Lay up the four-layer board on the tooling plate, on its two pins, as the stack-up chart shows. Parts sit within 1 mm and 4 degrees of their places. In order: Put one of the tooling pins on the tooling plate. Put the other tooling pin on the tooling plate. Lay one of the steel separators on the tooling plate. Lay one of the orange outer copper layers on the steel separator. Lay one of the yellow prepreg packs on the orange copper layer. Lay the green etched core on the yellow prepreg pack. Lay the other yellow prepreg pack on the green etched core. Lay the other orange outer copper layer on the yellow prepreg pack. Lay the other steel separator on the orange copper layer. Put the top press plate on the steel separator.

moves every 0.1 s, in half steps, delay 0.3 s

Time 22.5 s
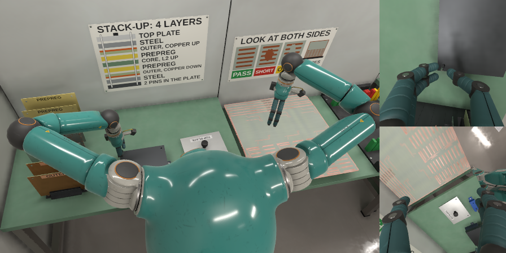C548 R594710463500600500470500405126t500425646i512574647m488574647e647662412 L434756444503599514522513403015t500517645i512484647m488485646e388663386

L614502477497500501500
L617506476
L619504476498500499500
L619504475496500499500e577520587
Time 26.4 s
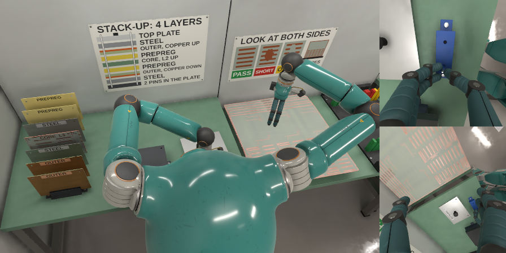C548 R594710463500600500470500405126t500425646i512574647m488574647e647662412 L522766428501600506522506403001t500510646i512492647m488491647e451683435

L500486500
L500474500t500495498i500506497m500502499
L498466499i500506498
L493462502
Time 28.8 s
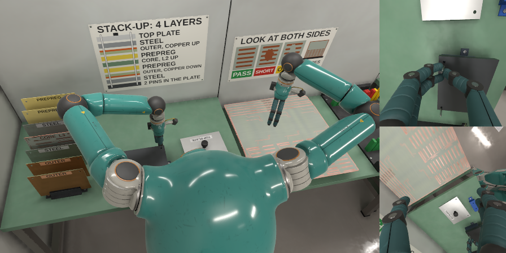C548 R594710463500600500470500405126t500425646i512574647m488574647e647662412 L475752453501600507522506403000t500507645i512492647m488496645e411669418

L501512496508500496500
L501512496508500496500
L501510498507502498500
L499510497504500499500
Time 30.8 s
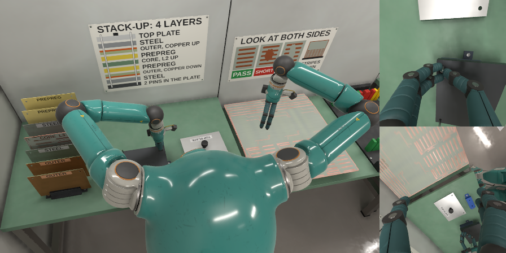C548 R583712460498600500477500403126t500425646i512574647m488574647e645664416 L475760453504599514521512403000t500509645i512491647m488495645e409673417

R402518471500480508500 L500472500500498500500i500497500m500495501
R402518471500480506500 L496458499500494500500m500496501
R402518471500482506500 L489452494498484499500
R400518471500482508500 L470450488494458498500e482464478
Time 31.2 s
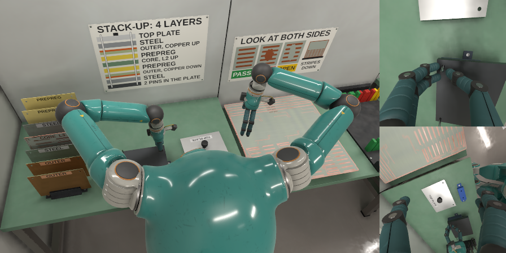C548 R561716454492600500492499400126t500425646i512574647m488574647e636669428 L475758453504599514522512403011t500514645i512485647m488489646e409673417

R400518473500480508500 L449450482492432498500e471462466
R401518473500480506500 L436448476490414497500e464464455
R404520472500482506500 L431448474489406496500e461468450
R414518475502486507500 L431440474489402496500e461464444
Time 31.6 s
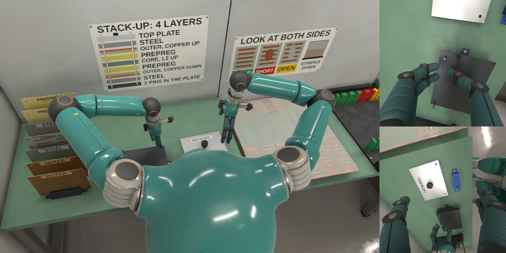C548 R539720448487599498507499400126t500425646i512574647m488574647e621675440 L470747451502599512543510410013t500515645i512485647m488486646e406667414

R424520480501490504500 L431442474489402496500e464468441
R434518483501494503500 L429446473490402497500e467470437
R440520485 L429448473490400497500e470474436
R443522486 L429458471492400500500e470478434
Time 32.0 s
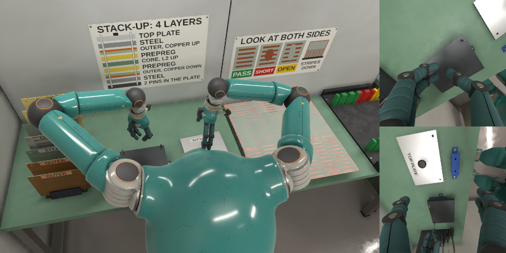C548 R519724442484599497519500402126t500425646i512574647m488574647e603680448 L455735445499600504592502461013t500515645i512485647m488486646e398659402

R445520489499500502500 L429460473497400503500e475480433
R449518488 L429464471497400503500e477486432
R459516489 L429466471497402503500e481488433
R477508495 L427466473499402504500e484490432
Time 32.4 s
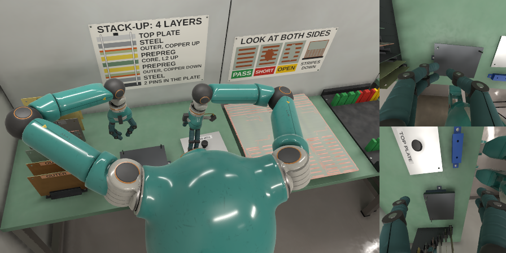C548 R505728439483599497521500402126t500425646i512574647m488574647e589682450 L440724439501600498594500534013t500515645i512485647m488486646e391653388

L423472472501404504500e487494429
L410480467508414502500e486498410
L400490464518432502500
L393502460525450501500
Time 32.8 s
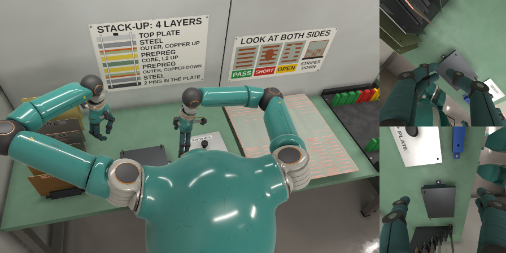C548 R498731438483598496521500402126t500425646i512574647m488574647e581684451 L423717433501600497545502589013t500515645i512485647m488486646e386650373

L392510462529466501500
L394514464530472503500
L399514466530474503500e520508402
L420510473526478504500
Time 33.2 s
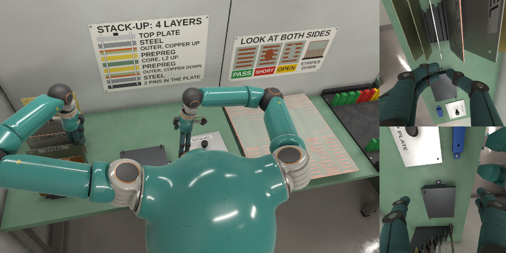C548 R498731438483598497521500402126t500425646i512574647m488574647e581684451 L401715426500599512499488599013t500515645i512485647m488486646e384650350

L441506479518484503500
L469504490508492500500
L490502499
hold
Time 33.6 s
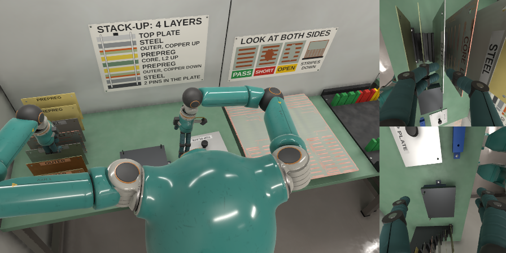C548 R498731438483598497521500402126t500425646i512574647m488574647e581684451 L381718419494595531482468593013t500515645i512485647m488486646e388651329

hold
hold
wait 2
L498512508
L493526515
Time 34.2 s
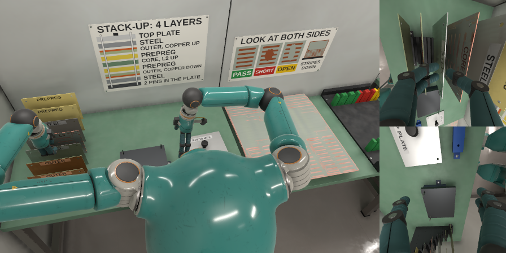C548 R498731438483598497521500402126t500425646i512574647m488574647e581684451 L378718419493594533480466592013t500515645i512485647m488486646e389651326

L494534513
L496532505
L500520500
hold
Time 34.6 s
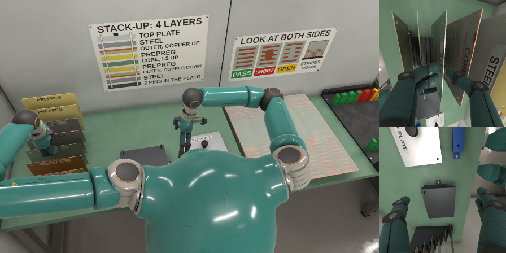C548 R498731438483598497521500402126t500425646i512574647m488574647e581684451 L378722421493594533480466592013t500515645i512485647m488486646e388651328

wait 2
Lt500496500i500506500m500505500
hold
Li500506500m500505500
Lt500496501i500506500m500505500
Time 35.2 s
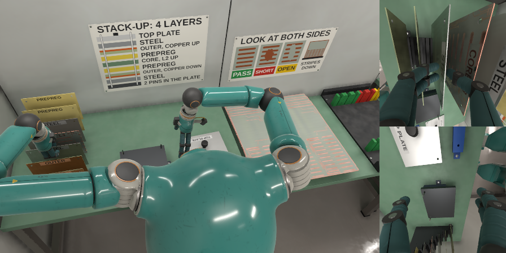C548 R498731438483598497521500402126t500425646i512574647m488574647e581684451 L378726421493594533480466592013t500515645i512485647m488486646e388651330

Lt500496501i500506500m500505500
Lt500495500m500505500
Lt500495497i500505497m500503498
Lt500485492i500511494m500510495
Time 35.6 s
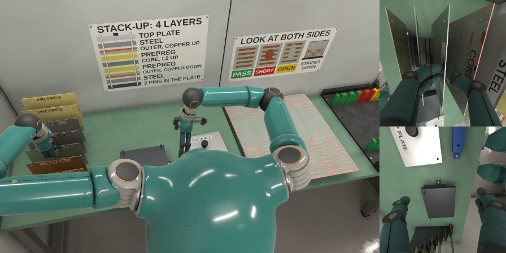C548 R498731438483598497521500402126t500425646i512574647m488574647e581684451 L378725421493594533480466592003t500511645i512491647m488491647e388651330

L497494501492500500500t500477485i500518489m500517490
L497480503478500497500t500476485i500519489m500518490
L498466506463500492500t500476485i500520489m500519490
L500460508453500489500t500477486i500520490m500518491
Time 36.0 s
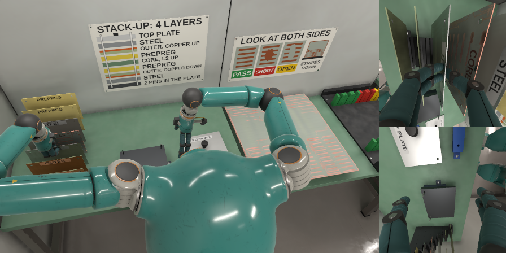C548 R498731438483598496521500402126t500425646i512574647m488574647e581684451 L378726421493594532480467592000t500509645i512494647m488494646e388651330

L513454512457500491500
L533448515473500494500
L564456516486500498500
L600478523
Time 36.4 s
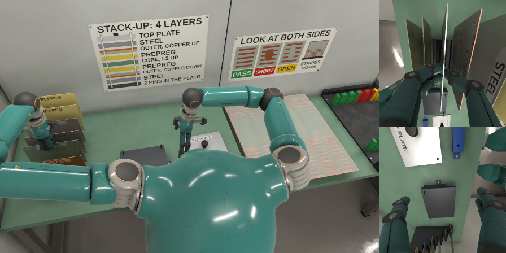C548 R498731438483598497521500402126t500425646i512574647m488574647e581684451 L377719422499600504479496598000t500507644i512494646m488494646e385651343

L619494529
L624500533
L624498533e509492564
L625498531
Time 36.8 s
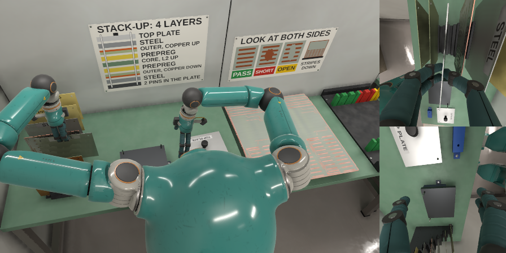C548 R498731438483598497521500402126t500425646i512574647m488574647e581684451 L394712426501600495479505598000t500507644i512495646m488494646e384650354

L624502524490500497500
L623512516475500494500
L618522506455500490500e545506630
L611532495436500484500e560520636
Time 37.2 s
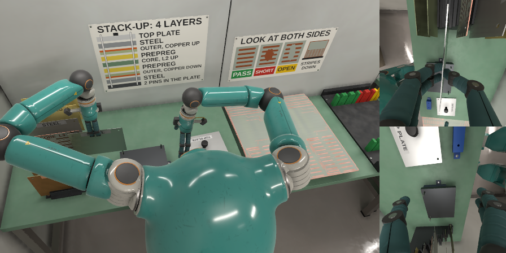C548 R498731438483598497521500402126t500425646i512574647m488574647e581684451 L422712432501600494479506598000t500507644i512495646m488494646e386649368

L598544495428500484500t500478487i500520489m500519489
R500500500 L580556504426500483500
L559558512436500484500
L538552518451500489500
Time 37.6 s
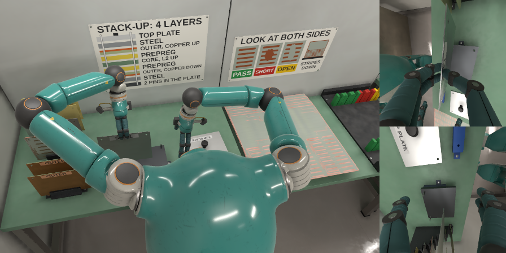C548 R498731438483598497521500402126t500425646i512574647m488574647e581684451 L447718432509589456481545587000t500506644i512494647m488494646e395651395

L520534515469500492500
L507514504
Lt500479488i500521488m500520489
hold
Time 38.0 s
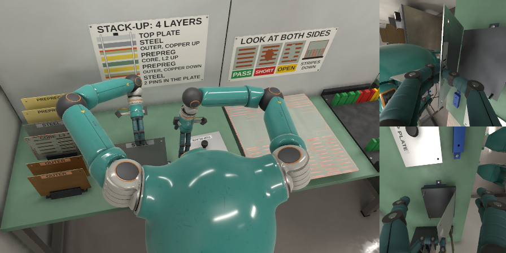C548 R498731438483598497521500402126t500425646i512574647m488574647e581684451 L459729434516561423487579560000t500506644i512494647m488494646e411667418

hold
hold
hold
hold
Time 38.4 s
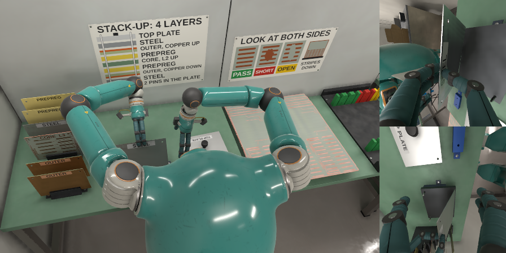C548 R498731438483598497521500402126t500425646i512574647m488574647e581684451 L459730434517559421488581558000t500506643i512494647m488494646e413670419

L500514506497498501500t500480489m500521489
L497528516497496501500
L492536531497496501500
L491538543
L490546545
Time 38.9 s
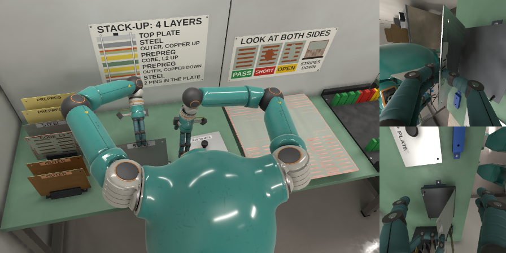C548 R498731438483598497521500402126t500425646i512574647m488574647e581684451 L459731434517559421487581558000t500506643i512494647m488494646e414671420

L490548545
L492552539
L494554534
L494552527
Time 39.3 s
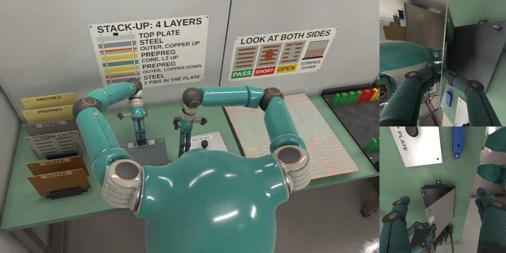C548 R498731438483598496521500402126t500425646i512574647m488574647e581684451 L457740443519558421486581556000t500507644i512495646m488494646e421679424

L496544520
L498526512
Lt500477487i500519490m500518490
hold
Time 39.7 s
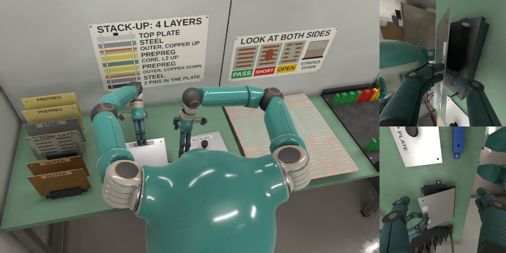C548 R498731438483598497521500402126t500425646i512574647m488574647e581684451 L456751450519558421486582556000t500508645i512495646m488495646e433689429

hold
L500500500502500501500
hold
L500498500502500501500
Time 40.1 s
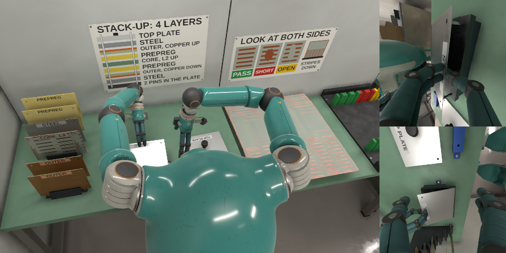C548 R498731438483598497521500402126t500425646i512574647m488574647e581684451 L456755452518558421486581556000t500509645i512495646m488495646e437692430

hold
Lt500476486
hold
hold
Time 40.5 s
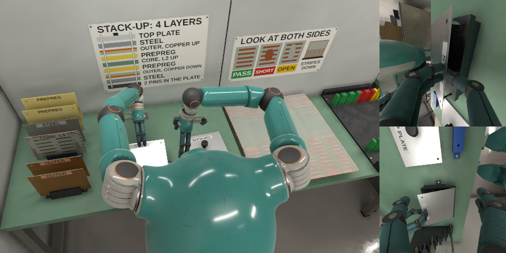C548 R498731438483598496521500402126t500425646i512574647m488574647e581684451 L456755452518559421486581557000t500509645i512495646m488495646e436692429

L499504497
L499506497
L499508497
L500510500
L500512500
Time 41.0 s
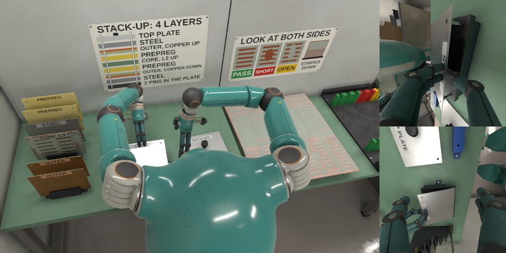C548 R498731438483598496521500402126t500425646i512574647m488574647e581684451 L455755451518559421486581557000t500509645i512495646m488495646e436692429

L500514500
L500514500502498501500
L500514500t500475485i500518491
hold
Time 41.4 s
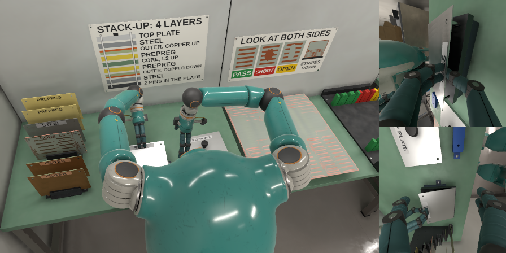C548 R498731438483598496521500402126t500425646i512574647m488574647e581684451 L455757451518559421486581557000t500509646i512495646m488495646e436693429

L500504500
hold
hold
hold
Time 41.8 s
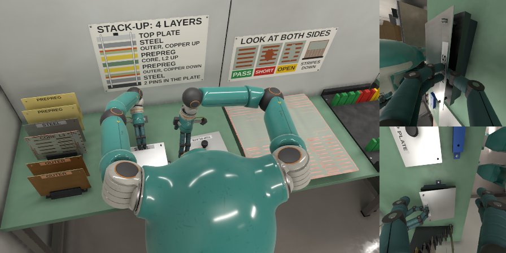C548 R498731438483598496521500402126t500425646i512574647m488574647e581684451 L455760451519558421486581557000t500510646i512495646m488495646e438695429

Lt500486493i500509496m500509496
L499498502502500501500t500499500i500501500m500501500
Lt500501500i500498500m500498500
L499496502t500502500i500497500m500497500
L500494506504500501500t500502499i500496500m500496500
L499494510506500502500t500504498i500493500m500493500
L498498512508500502500i500493500
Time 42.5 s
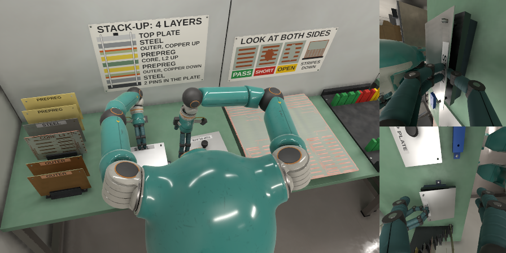C548 R498731438483598496521500402126t500425646i512574647m488574647e581684451 L455760451519559421486581557002t500513647i512494646m488494646e438695429

L496500513510500503500m500495501
L497496518514500502500i500497501
L496488520520500504500t500498500
L493462508523500505500
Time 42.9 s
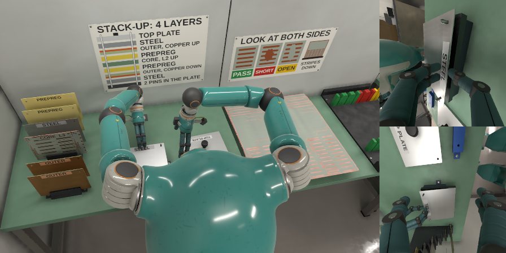C548 R498731438483598497521500402126t500425646i512574647m488574647e581684451 L455759453518563424484578561014t500518646i512488646m488488646e437693429

L492438493523500505500
L476432469522500505500e408408459
L460442446520502504500e405408443
L449444429520502504500e404416424
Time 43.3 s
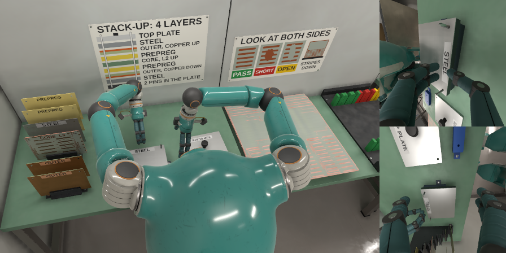C548 R498731438483598496521500402126t500425646i512574647m488574647e581684451 L454753456516574434482567572013t500516645i512486647m488486647e429685428

L440440418522504503500
L432440409526504504500
L430450403529502507500
L428458402535502509500
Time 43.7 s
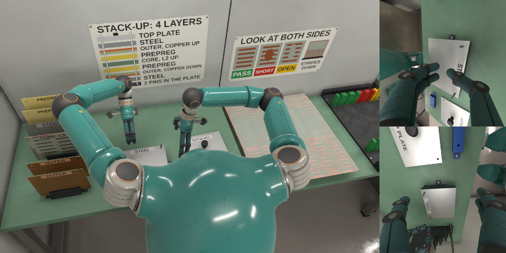C548 R498731438483598496521500402126t500425646i512574647m488574647e581685451 L444740445512584447481554582013t500516645i512486647m488486647e409666416

L422466402539500508500
L418474407541500509500
L410486419541500509500
L403498434539500508500
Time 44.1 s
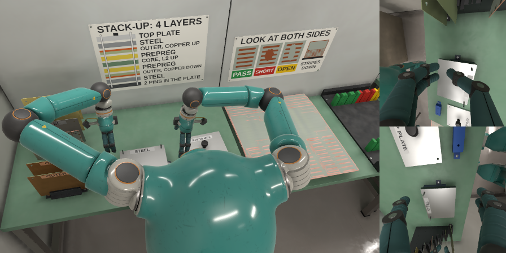C548 R498731438483598496521500402126t500425646i512574647m488574647e581684451 L428730424506595471480530593013t500516645i512486647m488486647e390653385

L399506447537500509500e522510335
L397510455537500509500e538512353
L396514457537500508500e548516366
L406512460533500508500e549516392
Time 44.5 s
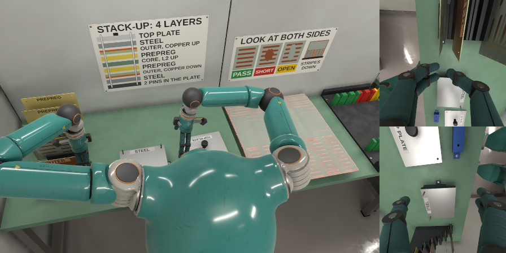C548 R498731438483598496521500402126t500425646i512574647m488574647e581684451 L408728409500600502479498598013t500516645i512486647m488486647e385651344

L425508470527500506500e540514425
L452506481517500505500e526510456
L478504491
hold
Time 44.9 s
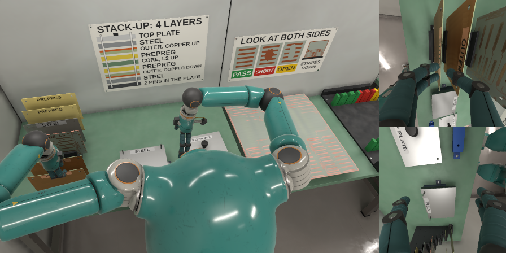C548 R498731438483598497521500402126t500425646i512574647m488574647e581684451 L386730401494596528479471594013t500516645i512486647m488486647e394654315

L499500502500500500500
hold
hold
hold
hold
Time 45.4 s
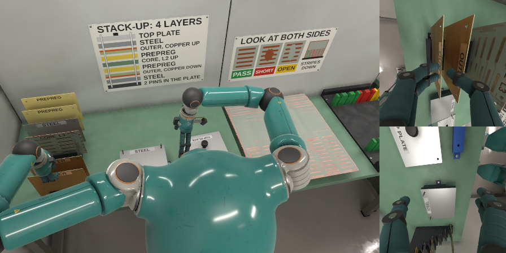C548 R498731438483598497521500402126t500425646i512574647m488574647e581684451 L382731400492594533480466592013t500516645i512486647m488486647e397656309

L501516504
L500532506
L499538504
L499532502
L500518500
L500506500
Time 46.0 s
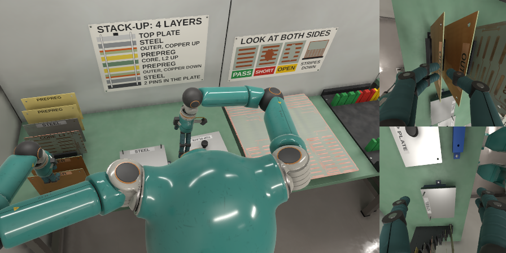C548 R498731438483598497521500402126t500425646i512574647m488574647e581684451 L382734400493594533480466592013t500516645i512486647m488486647e396655311

hold
hold
Lt500496500i500506500m500505500
hold
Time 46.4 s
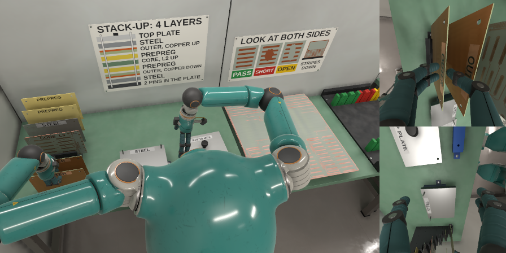C548 R498731438483598497521500402126t500425646i512574647m488574647e581684451 L382739401492594533480466592013t500516645i512486647m488486647e395655313

Lt500496500i500506500m500505500
Lt500496501i500506500m500505500
Lt500496501i500505500m500505500
Lt500495500m500505500
Lt500496498i500503498m500502499
